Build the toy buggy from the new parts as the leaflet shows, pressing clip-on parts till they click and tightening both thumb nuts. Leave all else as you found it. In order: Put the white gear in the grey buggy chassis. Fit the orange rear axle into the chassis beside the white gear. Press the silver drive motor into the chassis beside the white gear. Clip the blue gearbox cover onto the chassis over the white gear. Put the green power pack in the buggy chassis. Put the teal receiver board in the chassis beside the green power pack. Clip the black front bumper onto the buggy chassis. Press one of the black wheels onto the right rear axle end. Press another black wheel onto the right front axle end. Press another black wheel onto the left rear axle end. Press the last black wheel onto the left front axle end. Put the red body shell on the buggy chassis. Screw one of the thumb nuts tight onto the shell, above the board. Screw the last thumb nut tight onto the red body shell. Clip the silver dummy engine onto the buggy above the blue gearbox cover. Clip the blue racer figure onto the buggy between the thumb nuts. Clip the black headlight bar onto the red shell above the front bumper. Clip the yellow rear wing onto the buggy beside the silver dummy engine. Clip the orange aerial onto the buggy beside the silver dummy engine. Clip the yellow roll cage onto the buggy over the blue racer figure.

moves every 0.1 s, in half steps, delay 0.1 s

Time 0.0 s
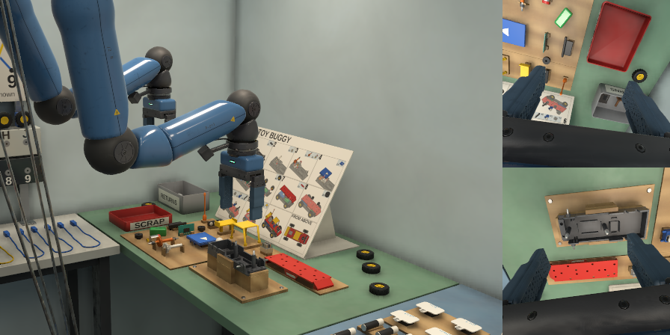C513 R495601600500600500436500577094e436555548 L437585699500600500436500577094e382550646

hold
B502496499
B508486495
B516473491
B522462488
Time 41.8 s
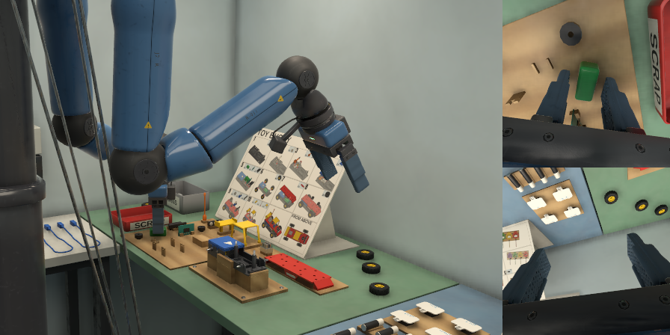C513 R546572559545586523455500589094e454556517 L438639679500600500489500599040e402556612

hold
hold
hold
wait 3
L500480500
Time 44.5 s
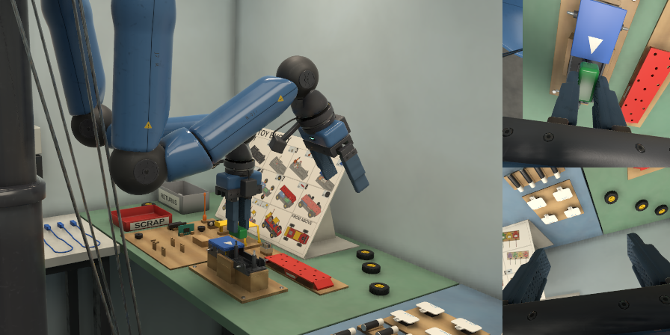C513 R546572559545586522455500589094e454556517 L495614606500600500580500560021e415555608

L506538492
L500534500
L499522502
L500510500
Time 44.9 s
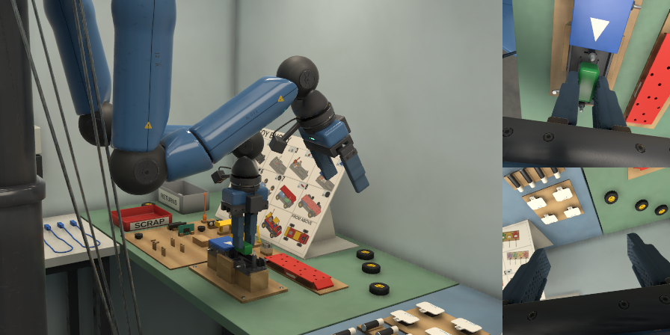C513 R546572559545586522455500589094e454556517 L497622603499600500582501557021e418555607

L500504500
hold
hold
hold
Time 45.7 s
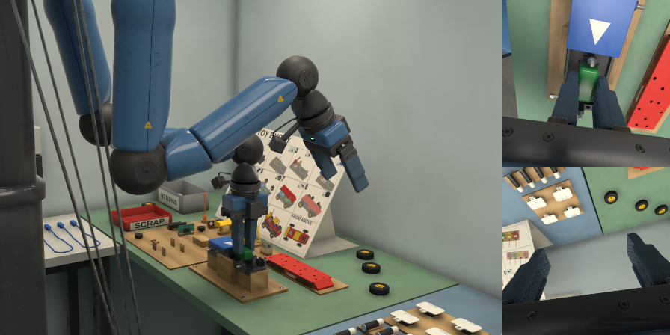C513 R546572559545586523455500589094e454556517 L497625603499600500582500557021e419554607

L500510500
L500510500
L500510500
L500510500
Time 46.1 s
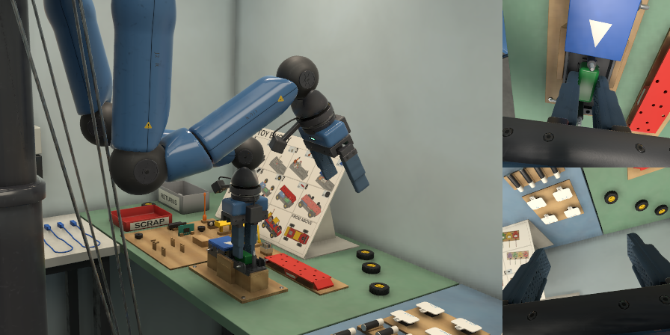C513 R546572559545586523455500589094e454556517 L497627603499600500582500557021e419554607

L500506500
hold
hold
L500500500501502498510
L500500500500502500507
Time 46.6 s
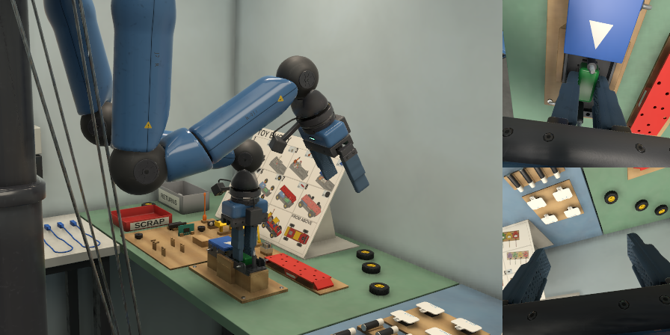C513 R546572559545586523455500589094e454556517 L497628603500600500582500557021e419554607

L500500500500500500500
R500500500
hold
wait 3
L500484500
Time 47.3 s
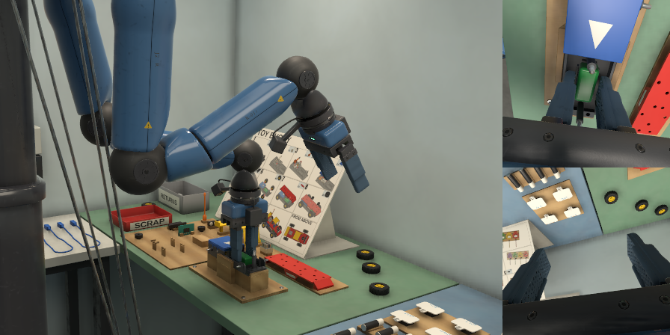C513 R546572559545586523455500589094e454556516 L497628603500600500582500557028e419554607

L499464502
L494450508
L490444517
L479442542
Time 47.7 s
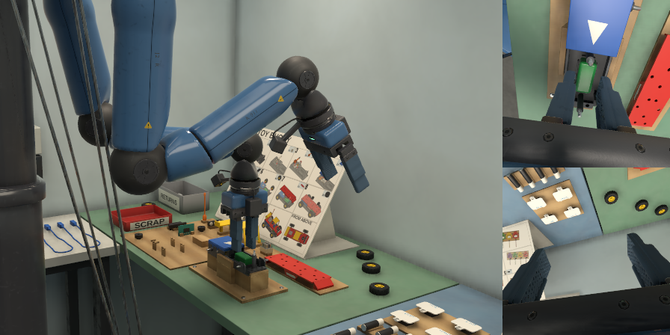C513 R546572559545586523455500589094e454556516 L497621604500600500582500557028e417555607

L467446565500500500536
L458466581
L454486588
L452498591
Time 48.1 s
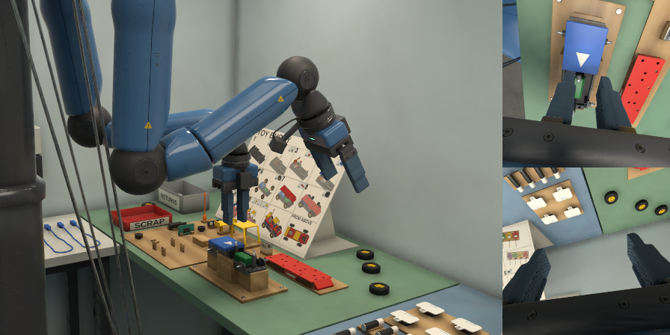C513 R546572559545586523455500589094e454556516 L491610617501600500582499557028e411556609

L452502591
L452500591
L452502591
L452506591
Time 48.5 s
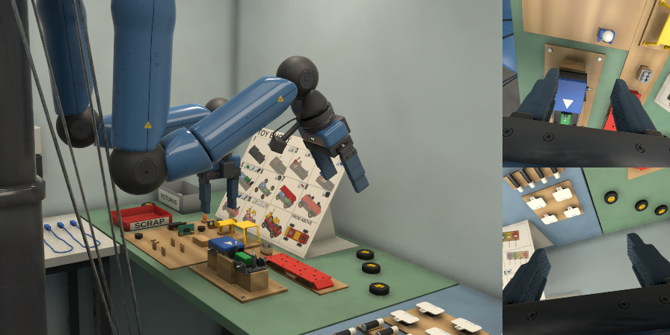C513 R546572559545586523455500589094e454556517 L480610637501600500582500557064e405556610

L452510591
L452518591
L454528588
L457540585
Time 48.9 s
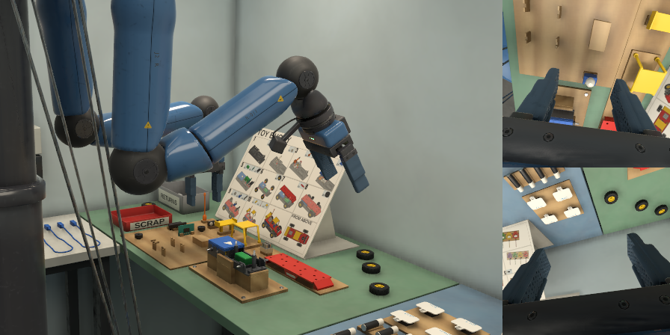C513 R546572559545586523455500589094e454556516 L470612657501600499582500557064e404556611

L458548583
L460552577
L465554571
L474550548
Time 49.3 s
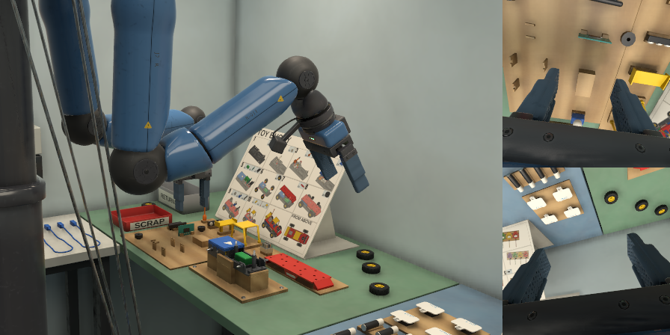C513 R546572559545586523455500589094e454556516 L461622675501600499582500557064e407556616

L488542523
L497524508
L499508502
hold
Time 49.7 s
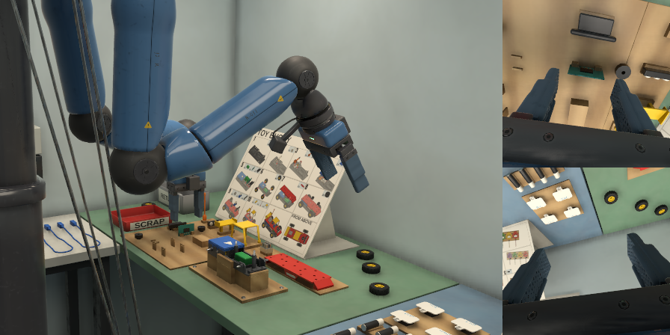C513 R546572559545586522455500589094e454556516 L457631682500600500582500557064e409555620

hold
L498512499
L498524499500498500500
L500528500
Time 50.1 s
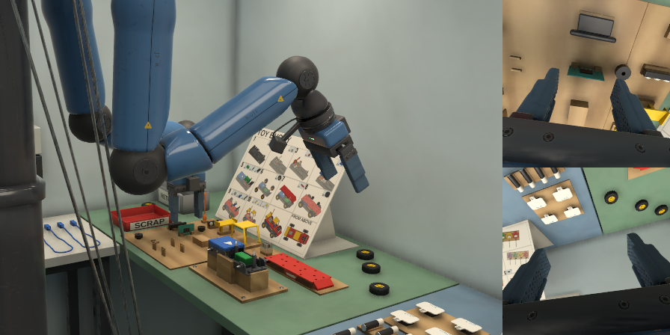C513 R546572559545586523455500589094e454556516 L457632682500600500582500557064e409555620

L500524500
L500512500
hold
hold
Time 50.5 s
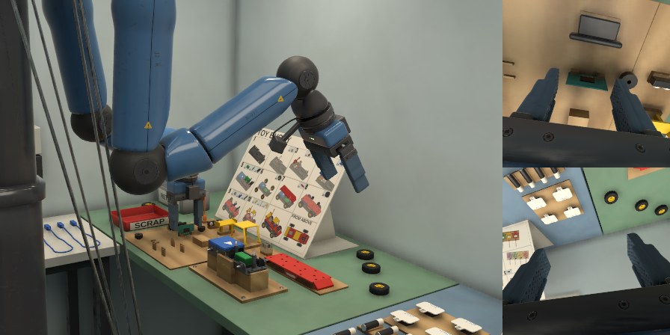C513 R546572559545586522455500589094e454556516 L457637682500600500582500558064e410555621

L500500500500500500460
L500500500500500500460
L500500500500500500460
L500500500500500500460
L500500500500500500490
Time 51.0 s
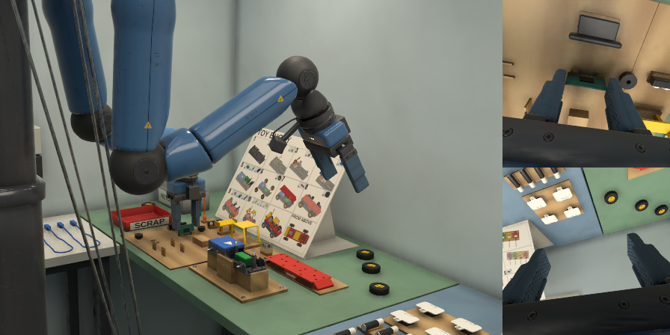C513 R546572559545586523455500589094e454556516 L457637682500600500582500558048e410555621

L500500500500500500490
L500500500500500500490
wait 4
L500482500
L501464498
L508456483
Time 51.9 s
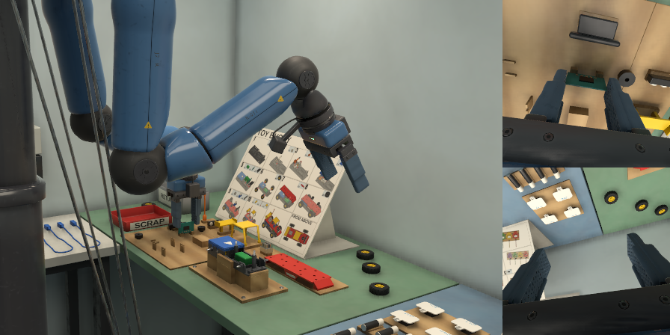C513 R546572559545586522455500589094e454556516 L457634682500600500582499558047e410555621

L519458462
L533466435
L545476416
L549480407
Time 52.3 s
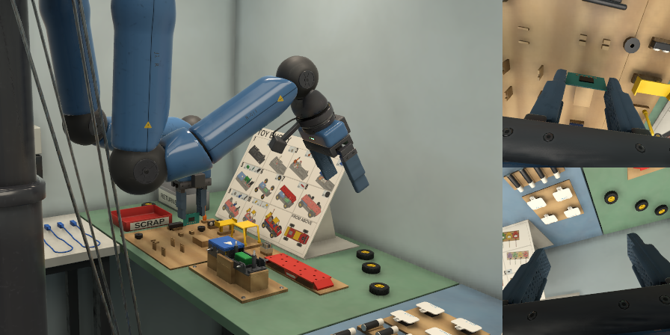C513 R546572559545586522455501589094e454556516 L463626671500600501582500558047e407556616

L550480405
L549480407
L549480407
L550480405
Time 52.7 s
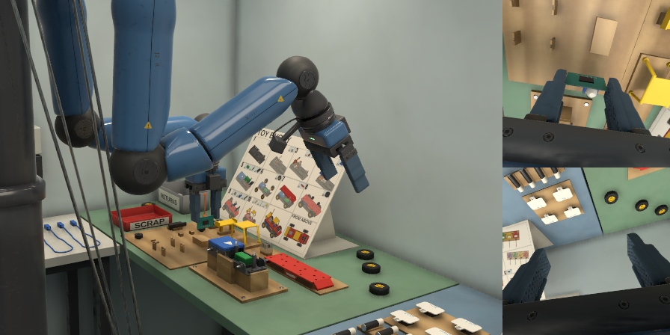C513 R546572559545586522455501589094e454556516 L473621650500600501582499558047e404556611

L550480405
L552478407
L552480407
L550480405
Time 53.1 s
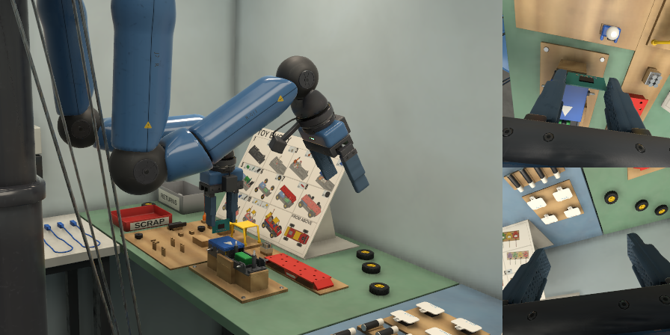C513 R546572559545586522455501589094e454556517 L485617630500600501582499558047e406556610

L550480405
L552478407
L551480408
L544492418
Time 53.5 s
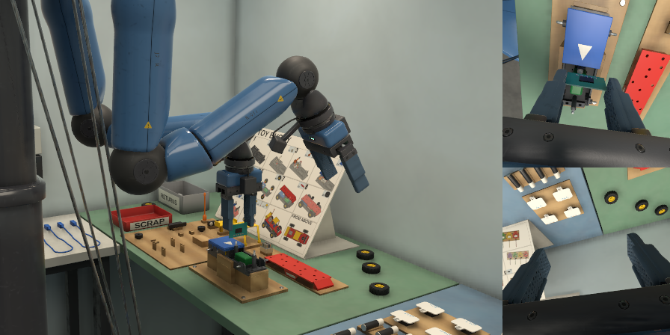C513 R546572559545586522455501589094e454556517 L495612609500600501582499558047e414555609

L536506432
L521524461
L508536489
L501534498
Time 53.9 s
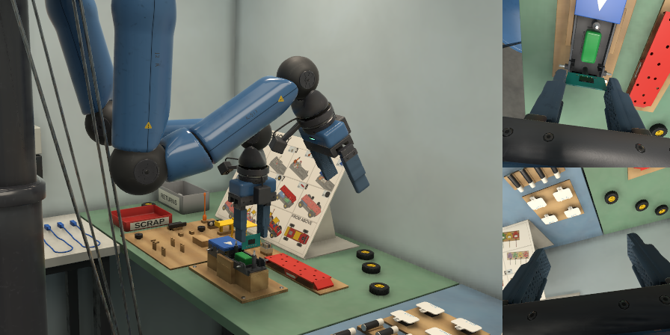C513 R547572558545586523455500589094e454556516 L502615597500600501582500558047e422554606

L500522500
L499510502
hold
L500500500
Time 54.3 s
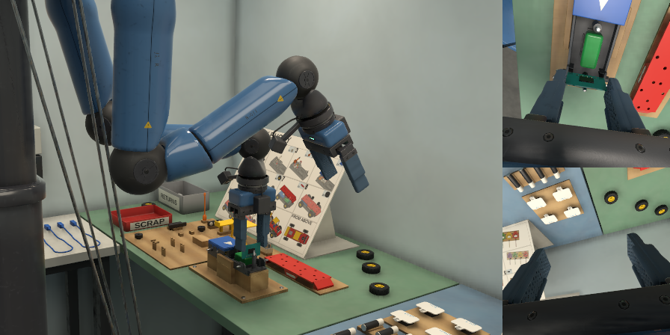C513 R546572559545586522455501589094e454556516 L502620597500600500582500558047e422554606

hold
L500500500
L500504500500502500500
L501508498
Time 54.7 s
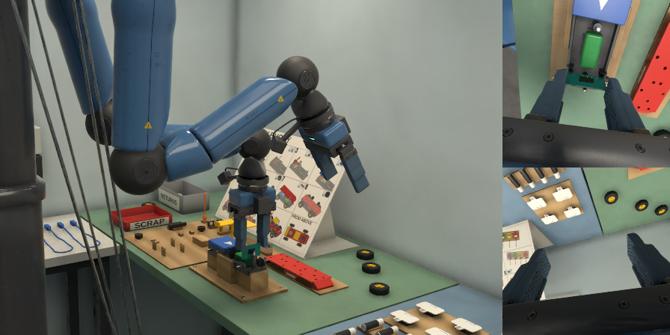C513 R546572559545586523455500589094e454556516 L502620597500600500582500558047e422554606

L501510498
L500512500
L500512500
L500510500
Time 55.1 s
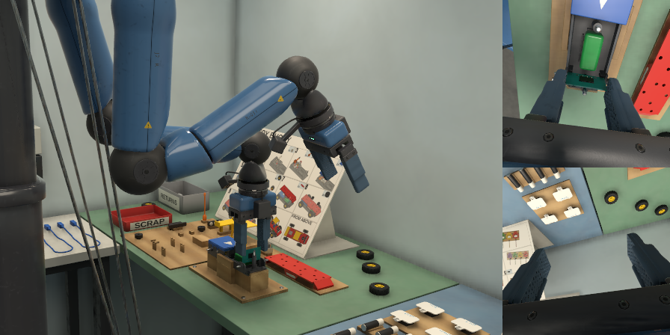C513 R546572559545586523455500589094e454556516 L502622597500600500582500557047e423553606

L498510499
L498510499
L500510500
L500510500
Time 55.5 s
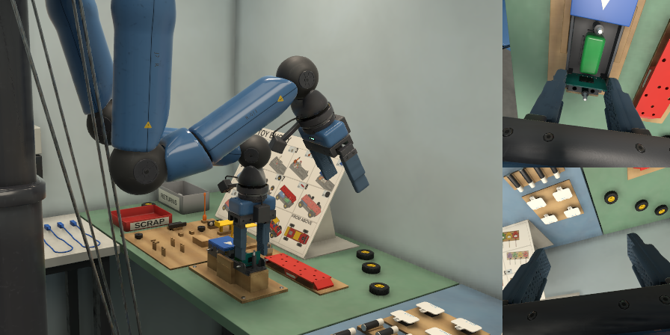C513 R546572559545586522455500589094e454556516 L502625597500600500582500557047e423553606

L500510500
L500506500
hold
L500500500
hold
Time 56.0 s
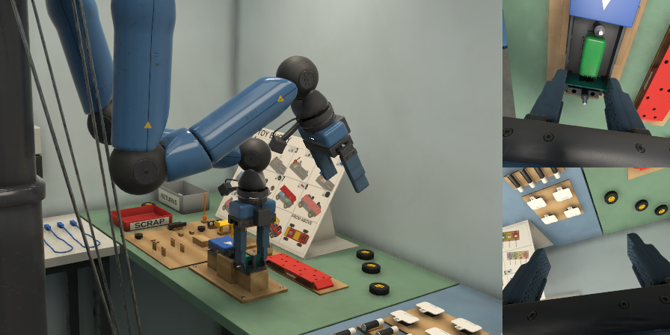C513 R546572559545586523455500589094e454556516 L502626597500600500582500557047e423553606

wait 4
L500500500500500500510
L500500500500500500508
hold
hold
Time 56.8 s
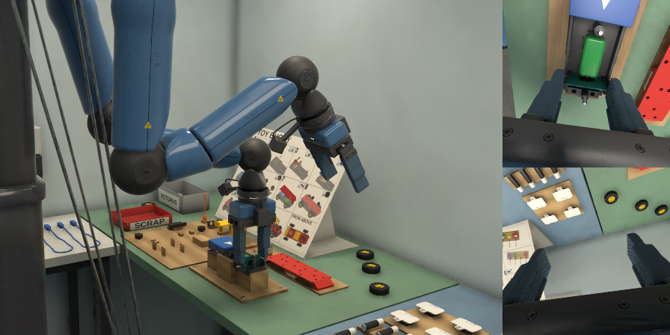C513 R546572559545586523455500589094e454556516 L502626597500600500582500557057e423553606

hold
hold
hold
hold
L500482500
